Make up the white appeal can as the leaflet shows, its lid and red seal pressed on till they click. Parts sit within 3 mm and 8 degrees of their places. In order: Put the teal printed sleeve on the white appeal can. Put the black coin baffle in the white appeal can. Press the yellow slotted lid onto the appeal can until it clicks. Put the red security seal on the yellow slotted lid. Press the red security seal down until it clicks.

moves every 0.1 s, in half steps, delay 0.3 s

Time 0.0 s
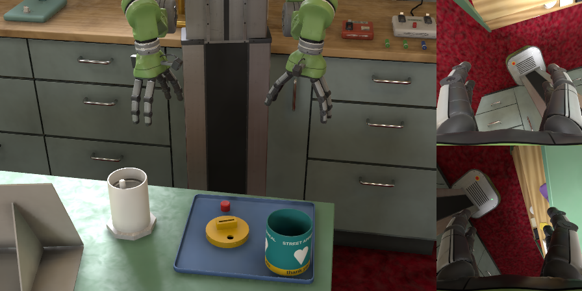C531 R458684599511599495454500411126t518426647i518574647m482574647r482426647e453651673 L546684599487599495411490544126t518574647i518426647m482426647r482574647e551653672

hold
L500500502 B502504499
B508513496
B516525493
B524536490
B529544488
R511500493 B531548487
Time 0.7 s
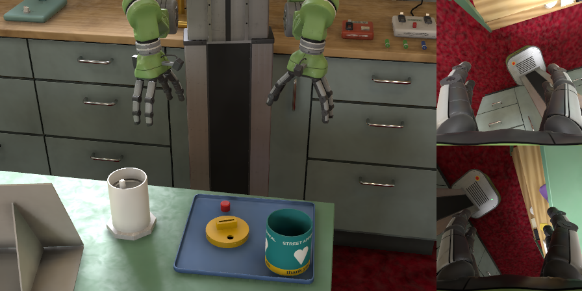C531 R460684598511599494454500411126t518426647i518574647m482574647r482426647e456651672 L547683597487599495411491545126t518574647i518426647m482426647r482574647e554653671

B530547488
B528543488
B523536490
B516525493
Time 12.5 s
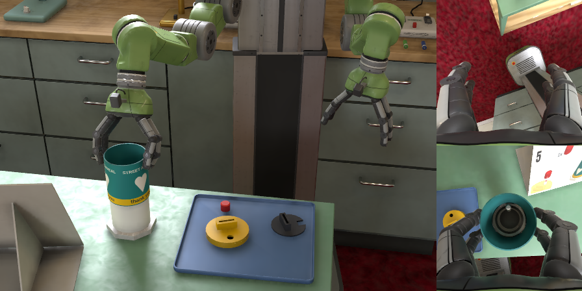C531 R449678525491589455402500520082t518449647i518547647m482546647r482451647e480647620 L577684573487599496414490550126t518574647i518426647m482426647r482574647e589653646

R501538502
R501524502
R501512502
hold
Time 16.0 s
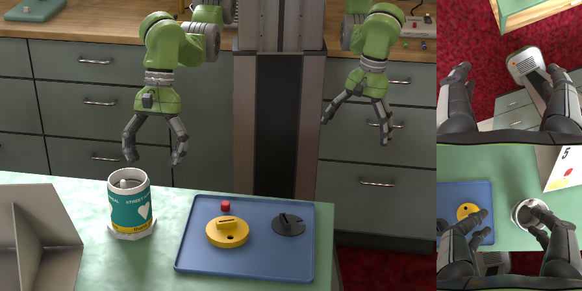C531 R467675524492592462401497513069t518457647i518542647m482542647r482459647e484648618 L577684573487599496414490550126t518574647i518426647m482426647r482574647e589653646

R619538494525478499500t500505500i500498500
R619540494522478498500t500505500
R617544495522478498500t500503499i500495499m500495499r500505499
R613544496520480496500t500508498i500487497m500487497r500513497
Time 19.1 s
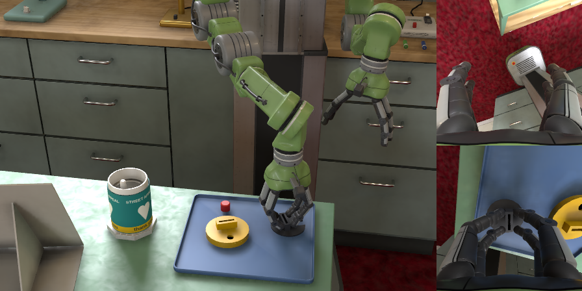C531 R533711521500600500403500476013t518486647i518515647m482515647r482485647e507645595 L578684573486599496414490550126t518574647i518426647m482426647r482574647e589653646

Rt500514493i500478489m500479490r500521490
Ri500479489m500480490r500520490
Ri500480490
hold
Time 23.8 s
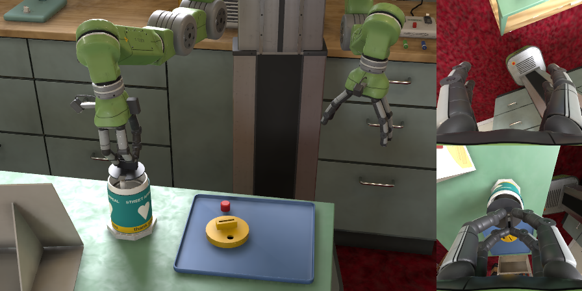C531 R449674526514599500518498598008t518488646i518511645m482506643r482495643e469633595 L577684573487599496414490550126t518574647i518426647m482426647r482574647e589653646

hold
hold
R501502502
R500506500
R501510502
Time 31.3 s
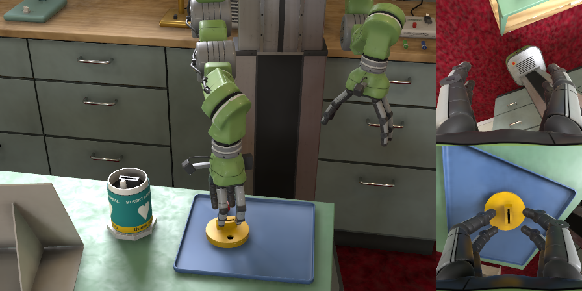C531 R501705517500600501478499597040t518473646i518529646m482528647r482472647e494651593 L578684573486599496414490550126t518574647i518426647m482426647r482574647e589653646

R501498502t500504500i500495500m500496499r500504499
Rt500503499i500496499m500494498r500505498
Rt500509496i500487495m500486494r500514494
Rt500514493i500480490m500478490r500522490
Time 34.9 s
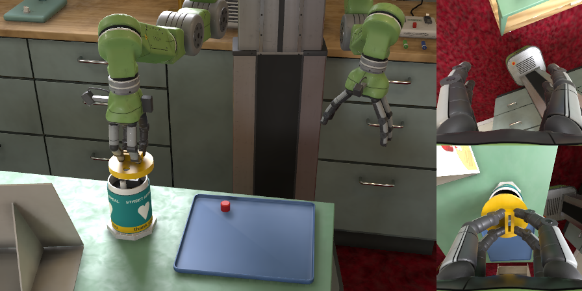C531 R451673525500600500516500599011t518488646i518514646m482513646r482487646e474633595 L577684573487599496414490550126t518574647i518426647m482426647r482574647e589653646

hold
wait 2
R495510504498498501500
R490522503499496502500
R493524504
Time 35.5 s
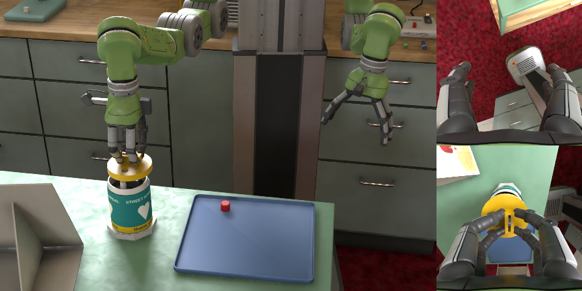C531 R451673525500600500516500599011t518488646i518514646m482513646r482487646e474634595 L577684573487599496414490550126t518574647i518426647m482426647r482574647e589653646

R499520502
R501520502
R501518502
R501520504
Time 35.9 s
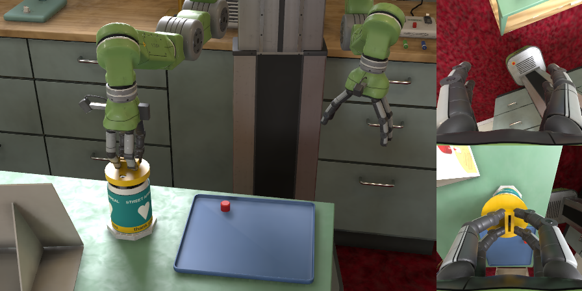C531 R450677525499600500514500599011t518488646i518514646m482513646r482487646e474637596 L577684573487599496414490550126t518574647i518426647m482426647r482574647e589653646

R501522504
R502528501
R502538501
R502538501
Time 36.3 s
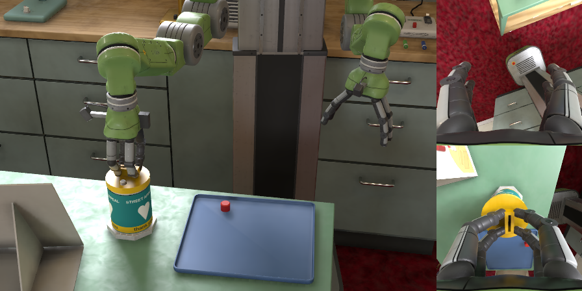C531 R449682526499600500514500599010t518488646i518514646m482513646r482487646e474640596 L577684573487599496414490550126t518574647i518426647m482426647r482574647e589653646

R502536501
R502526501
R502516501
R502506501
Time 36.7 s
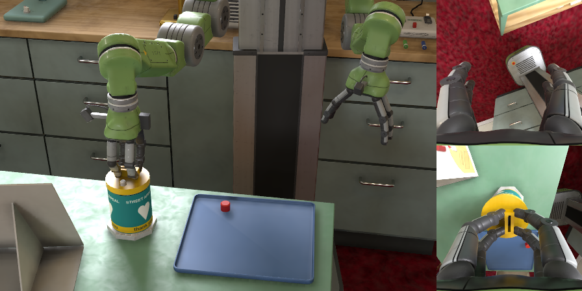C531 R449682526498600498514502599010t518488646i518514645m482513645r482487645e474641596 L578684574486599496414490550126t518574647i518426647m482426647r482574647e589653646

R503500503
R503500503
hold
hold
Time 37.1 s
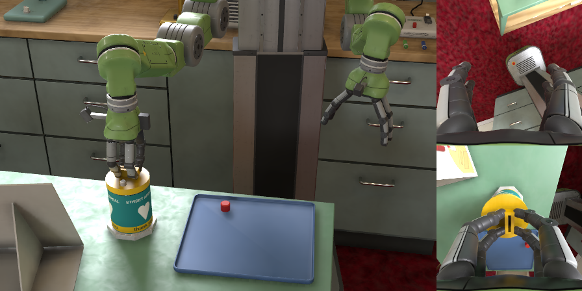C531 R449682525499600499514501599010t518488646i518514645m482513645r482487645e474641596 L578684573486599496414490550126t518574647i518426647m482426647r482574647e589653646

R502500501t500507497i500489496m500488496r500511496
R502498501t500501500i500499500m500499500r500501500
Rt500499500i500501500m500501500r500499500
R503496503t500499500i500501500m500501500r500499500
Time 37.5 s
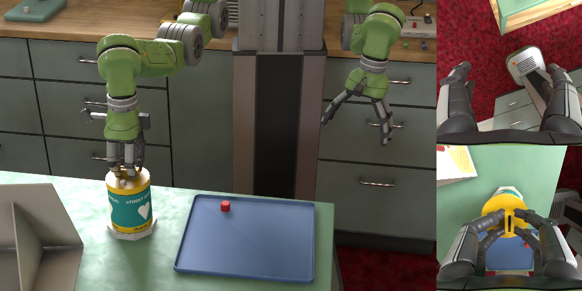C531 R449682525499600500514501599011t518488646i518514646m482513646r482487646e474640596 L577684573487599496414490550126t518574647i518426647m482426647r482574647e589653646

R505478503t500498499i500502499m500502499r500498499
R514460504498494501500t500498499i500502499m500502499r500498499
R545466510494476502500t500490500i500509500m500509500r500491500
R576484517488454503500t500485501i500514501m500514501r500486501
R594502521483432507500t500482501i500518501m500518501r500482501
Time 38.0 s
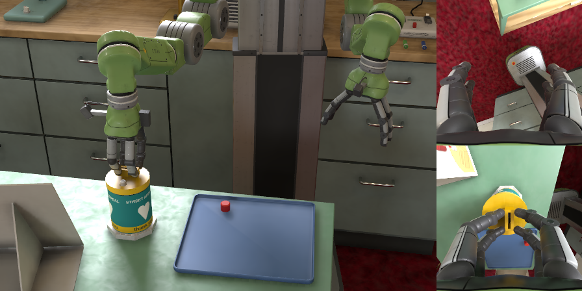C531 R450679525499600500514501599016t518485646i518517646m482516646r482484646e474639596 L577684573487599496414490550126t518574647i518426647m482426647r482574647e589653646

R597516519482416509500t500486501i500514501m500515501r500485501
R593524519481410514500t500492500r500491500
R587530518480412518500
R584536517480414523500
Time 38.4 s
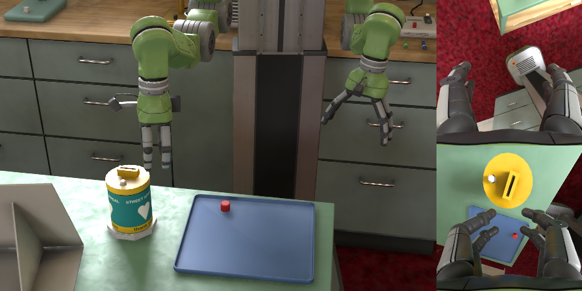C531 R464676528497599490481509598042t518471646i518529646m482528647r482472646e481641605 L577684573487599496414490550126t518574647i518426647m482426647r482574647e589653646

R582542518480414525500r500499500
R578550517483422526500
R569556515486436523500
R550556513490456515500
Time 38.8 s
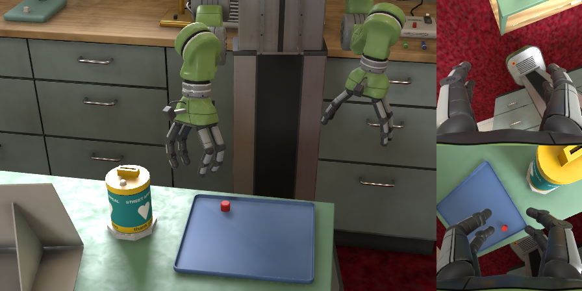C531 R486684532495595471417512555059t518463647i518537647m482537647r482463647e489651620 L577684573487599496414490550126t518574647i518426647m482426647r482574647e589653646

R529552508495476510500
R511534503497490503500
R501516502
hold
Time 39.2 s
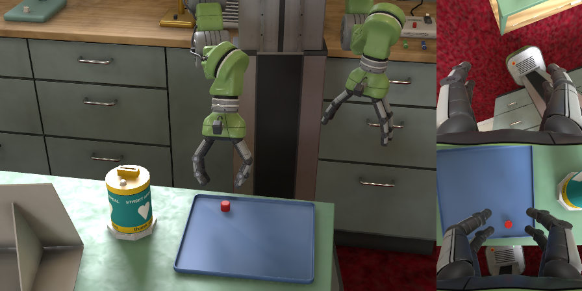C531 R499694534495592460401502516059t518463647i518537647m482537647r482463647e491659632 L578684573486599496414490550126t518574647i518426647m482426647r482574647e589653646

hold
R501500502
R501500502
hold
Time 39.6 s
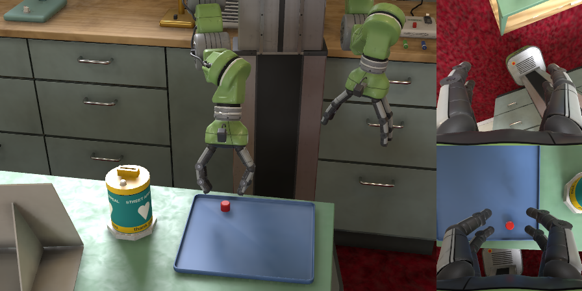C531 R500699534496591459401500511059t518463647i518537647m482537647r482463647e491660634 L577684573487599496414490550126t518574647i518426647m482426647r482574647e589653646

hold
R499516502t500506500i500494500m500494500r500506500
R498534501499498502500t500511500i500489500m500488500r500511500
R500540500t500512500i500488500m500487500r500512500
R501538502500500500500t500512500i500488500m500487500r500512500
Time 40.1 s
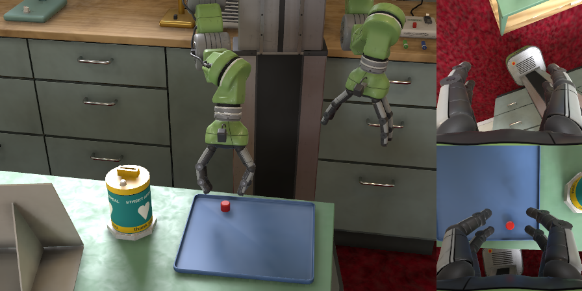C531 R500699534496591459401501512059t518463647i518537647m482537647r482463647e491661634 L578684573486599496414490550126t518574647i518426647m482426647r482574647e589653646

R501530502t500512500i500487500m500488500r500512500
R499518502t500503499i500495499m500495498r500504499
R499508502t500506498i500490497m500489496r500510497
R501502502t500503500i500496500m500497500r500504500
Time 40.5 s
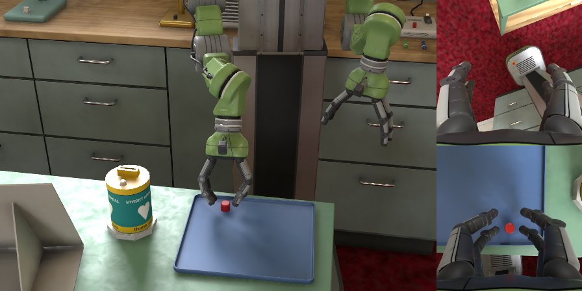C531 R500708534495591459401500511034t518476647i518525647m482525647r482475647e491663635 L578684573486599496414490550126t518574647i518426647m482426647r482574647e589653646

Rt500503500i500495499m500495499r500505499
Rt500505499i500492498m500490497r500510497
Rt500509496i500487494m500484493r500516493
Rr500515494
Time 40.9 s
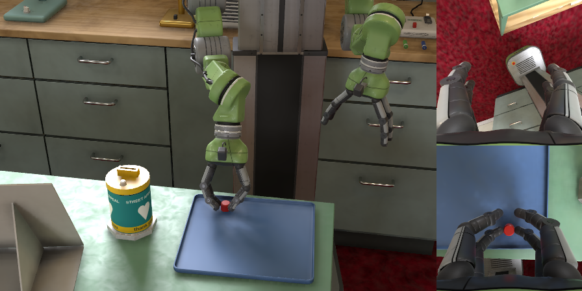C531 R500710534495591459401500511016t518484645i518515645m482517646r482482646e491664635 L577684573486599496414490550126t518574647i518426647m482426647r482574647e589653646

Rt500504498i500494497m500485494
Rt500501500i500499500m500487495r500513495
Rt500494502i500508503m500496499r500504499
Rt500493502i500509503m500497499r500503499
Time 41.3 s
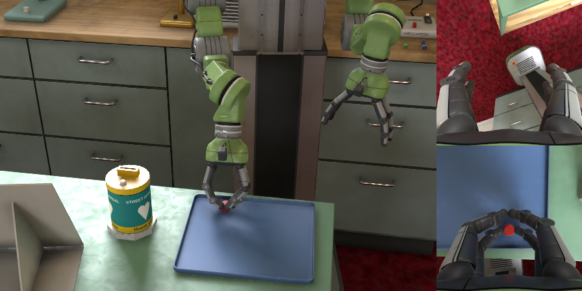C531 R500711534495591459401500511000t518491643i518505642m482516646r482483646e491664635 L578684573486599496414490550126t518574647i518426647m482426647r482574647e589653646

Rt500497501i500503502m500492498r500507498
Rt500504499i500494498m500486495r500513495
R498494501t500507497i500490496m500485494r500515494
R494474500t500505498m500485494
R486450496500502500500i500497498m500486494
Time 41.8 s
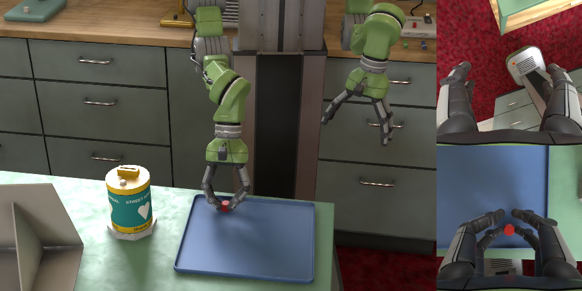C531 R500710534495591459401500511010t518486645i518512644m482516646r482482646e491664635 L578684573486599496414490550126t518574647i518426647m482426647r482574647e589653646

R463428488500504500500t500498501i500503501m500490497r500510497
R439414478500508500500t500493503i500509504m500497500r500503500
R421408471500510500500t500495502i500507503m500495499r500505499
R411410468501512502500t500501500i500499500m500489496r500511496
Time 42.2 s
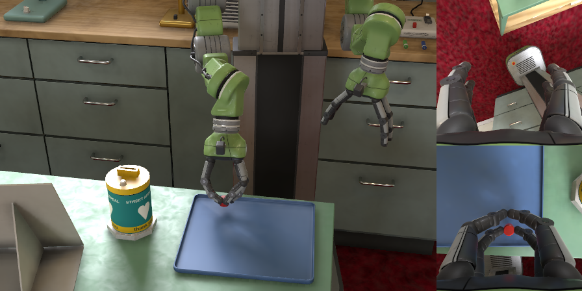C531 R498705533495591459401500512000t518491643i518504641m482515646r482483646e491662634 L578684573486599496414490550126t518574647i518426647m482426647r482574647e589653646

R406414465501514502500t500507497i500492496m500485493r500515494
R402418464500514500500i500491496r500515494
R398426463500512500500t500503499i500495498m500486495
R400438463501512502500t501500500i500499500m500488495r500513495
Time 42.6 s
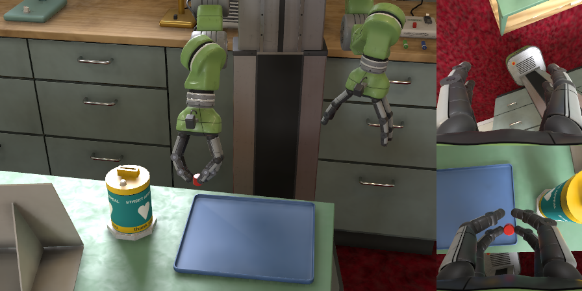C531 R482686527492591459402500518009t518486645i518511644m482516646r482482646e489656625 L578684573486599496414490550126t518574647i518426647m482426647r482574647e589653646

R407460467501510502500t500494502i500508503m500497499r500504499
R421486471498506501500t500494503i500511505m500500501r500502501
R447516482498504501500m500500501r500503501
R472536491
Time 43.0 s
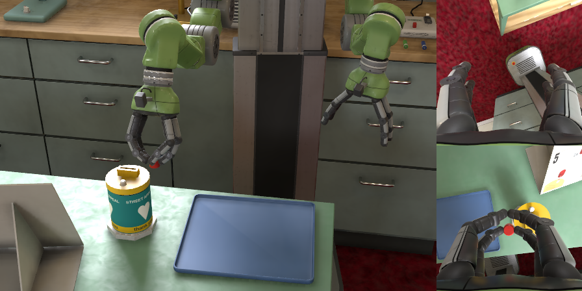C531 R460670518489591461404500528000t519491643i518505642m482515646r482482646e482646611 L577684573486599496414490550126t518574647i518426647m482426647r482574647e589653646

R491530498m500498500r500504500
R501512502r500504499
Rm500496499r500504499
Rr500504499
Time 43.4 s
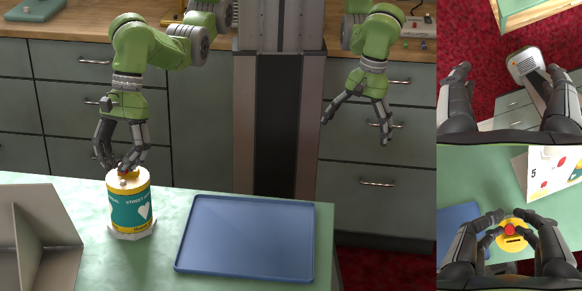C531 R447672513488591461405500531014t519485646i518515647m482518647r482482647e477645605 L577684573487599496414490550126t518574647i518426647m482426647r482574647e589653646

R501500502m500495499
Rm500495498r500505498
Rm500495498
Rm500494498
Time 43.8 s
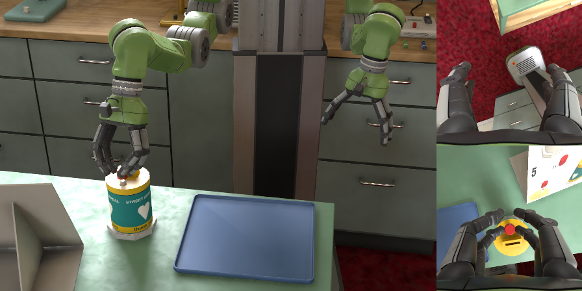C531 R447674513487591461405500531015t519485646i518515647m482518648r482483648e477646606 L577684573487599496414490550126t518574647i518426647m482426647r482574647e589653646

Rr500505498
hold
R501500502m500493498r500506498
R501506504499500502500
R501510504
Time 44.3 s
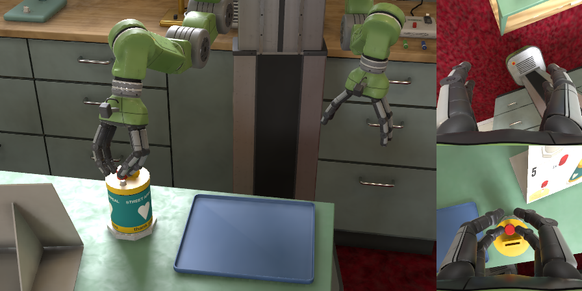C531 R447674513487591461405500531015t519485646i518515647m482517647r482483647e477646606 L577684573487599496414490550126t518574647i518426647m482426647r482574647e589653646

R501512504m500492497r500506497
R501510502r500507497
R501510502
R501510502
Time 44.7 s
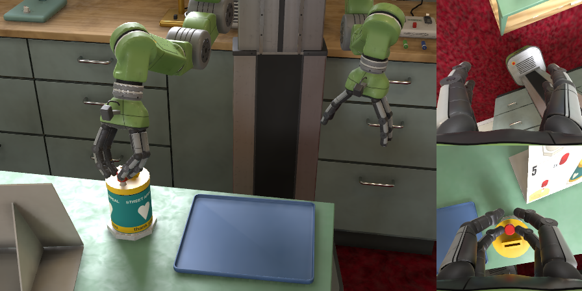C531 R447676513486591460405499531015t519485646i518515647m482517647r482483647e478647607 L577684573487599496414490550126t518574647i518426647m482426647r482574647e589653646

Rm500492497
hold
Rr500508497
Rm500492497
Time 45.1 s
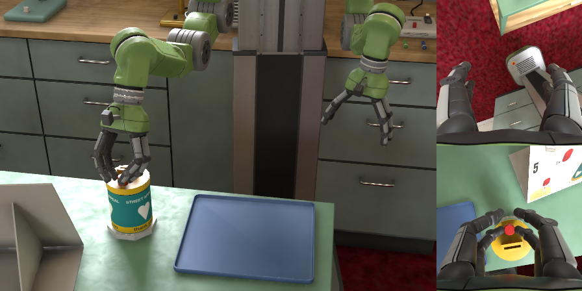C531 R447678513486591460405499531015t519485646i518515647m482517647r482483647e478648607 L577684573487599496414490550126t518574647i518426647m482426647r482574647e589653646

Rt500496501i500503500m500495498r500505498
Rt500491500i500509500m500501498r500499498
Rt500490500i500510500m500505498r500496498
Rm500506499r500494499
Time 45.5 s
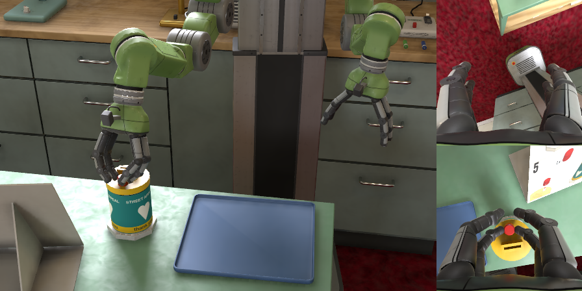C531 R447678513486591460405499531015t519485646i518515647m482517647r482483647e478648607 L577684573487599496414490550126t518574647i518426647m482426647r482574647e589653646

Rm500507500r500494500
Rm500505501r500495501
Rm500504501r500496501
R502492501m500502501r500498501
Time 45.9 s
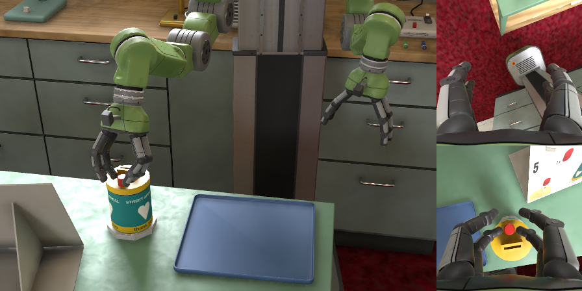C531 R447678514486591460405499531035t519475647i518525647m482521645r482479645e478648607 L577684573487599496414490550126t518574647i518426647m482426647r482574647e589653646

R502484501
R506478500
R512478499
R521482494
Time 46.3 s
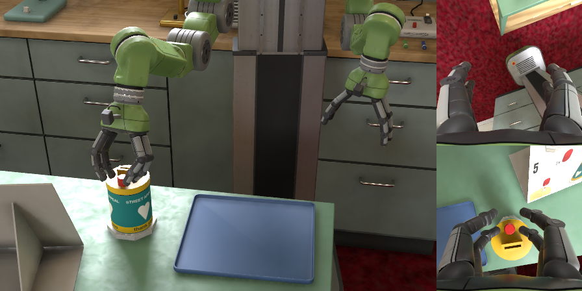C531 R447678513486591460405499531036t519474647i518526647m482525646r482475646e478648607 L577684573487599496414490550126t518574647i518426647m482426647r482574647e589653646

R531488491
R525496493
R512504499
R504510501
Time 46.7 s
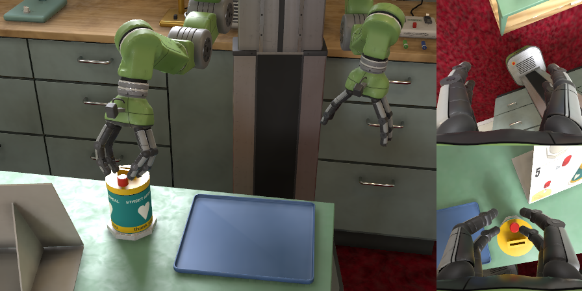C531 R449674513486591460405499531036t519474646i518526647m482526646r482474646e478646606 L577684573487599496414490550126t518574647i518426647m482426647r482574647e589653646

R501516502
R499520502
R501528504
R502536501m500502502
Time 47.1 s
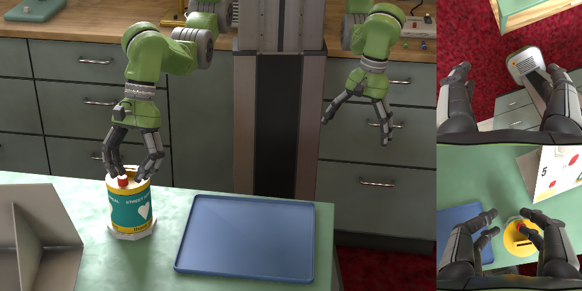C531 R453675511486591460405499531036t519474646i518526647m482526646r482474646e480647605 L577684573487599496414490550126t518574647i518426647m482426647r482574647e589653646

R502542501
Rm500504504
R502540501m500504505
Rm500505505
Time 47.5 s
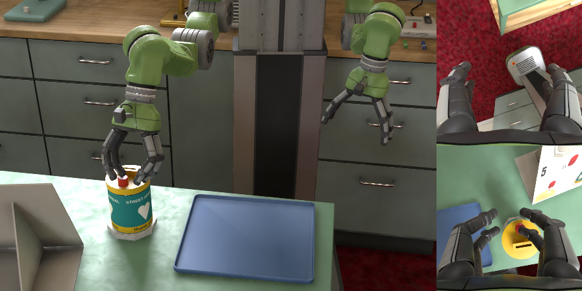C531 R452676511484590459405497531036t519474646i518526647m482524643r482474646e480648606 L578684574486599496414490550126t518574647i518426647m482426647r482574647e589653646

Rm500506506
R502536501
R502516501m500507507
R503492503m500508507
R502466508
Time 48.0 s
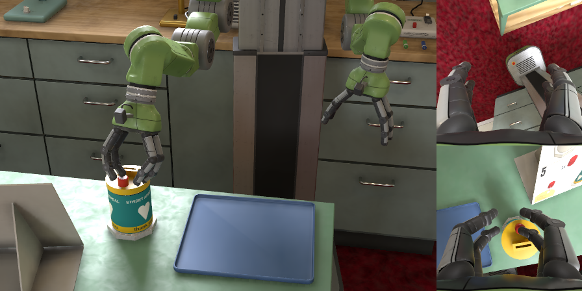C531 R452676511484590460405497531036t519474647i518526647m482524643r482474646e480648606 L578684574486599496414490550126t518574647i518426647m482426647r482574647e589653646

R503442518
R509434539m500498498
R516442556m500495496e508480535 Le500502500
R515458552
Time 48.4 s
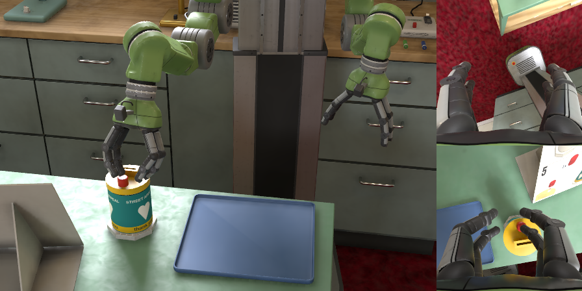C531 R453673512486591461405498531036t519474646i518526647m482530650r482474646e480646605 L577684573487599496414490550126t518574647i518426647m482426647r482574647e589653646

R511476538
R506492519
hold
hold
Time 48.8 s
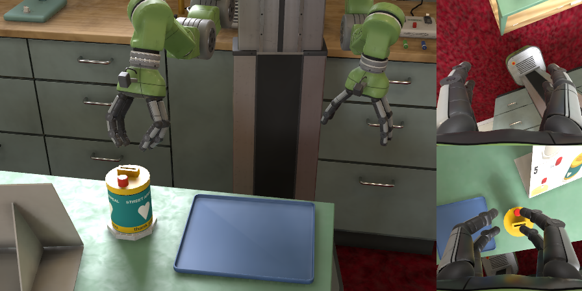C531 R455662520486590459405499531036t519474646i518526647m482527648r482474646e481642611 L577684573487599496414490550126t518574647i518426647m482426647r482574647e589653646

hold
hold
hold
R501498504
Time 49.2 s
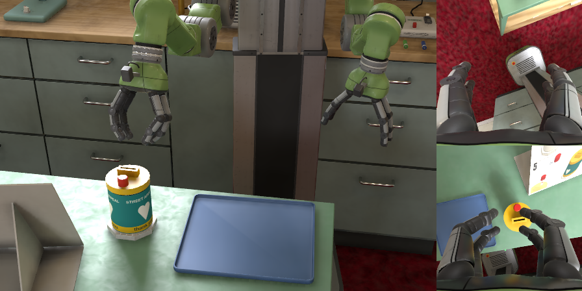C531 R456660523486591460405499531036t519474646i518526647m482526647r482474646e482642613 L577684573487599496414490550126t518574647i518426647m482426647r482574647e589653646

hold
hold
hold
hold
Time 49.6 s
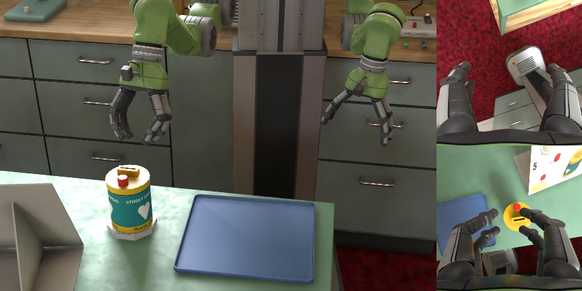C531 R456660523486591460405499531036t519474646i518526647m482526647r482474646e482642613 L577684573487599496414490550126t518574647i518426647m482426647r482574647e589653646

hold
hold
hold
hold
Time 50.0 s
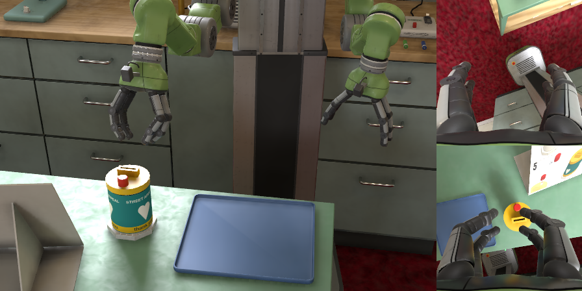C531 R456660523486591460405499531036t519474646i518526647m482526647r482474646e482642613 L577684573487599496414490550126t518574647i518426647m482426647r482574647e589653646

hold
hold
hold
hold
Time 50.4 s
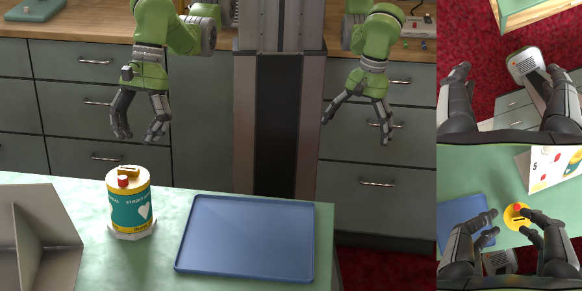C531 R456660523486591460405499531036t519474646i518526647m482526647r482474646e482642613 L577684573487599496414490550126t518574647i518426647m482426647r482574647e589653646

hold
hold
hold
hold
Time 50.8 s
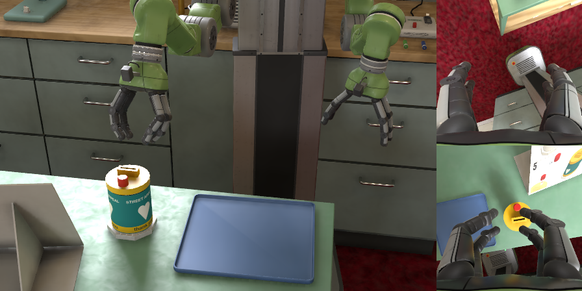C531 R456660523486591460405499531036t519474646i518526647m482526647r482474646e482642613 L577684573487599496414490550126t518574647i518426647m482426647r482574647e589653646

done
